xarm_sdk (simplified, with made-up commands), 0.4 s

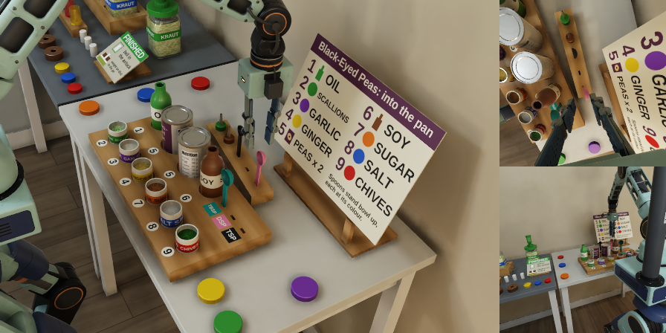R 576 -104 172, -1 0 -100, 99 -10 -1, 35. Base. Camera 21 -940 951, 41 64 -65, 86 -50 5
arm.set_servo_cartesian([575.7, -104.3, 171.8, -179.7, 0.1, 84.2])
arm.set_gripper_position(216)
base.move(0.0, 0.0, 0.0)

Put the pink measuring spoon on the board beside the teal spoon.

arm.set_servo_cartesian([582.0, -102.9, 170.9, -180.2, -0.1, 83.8])
base.move(-0.1, 0.0, 0.0)
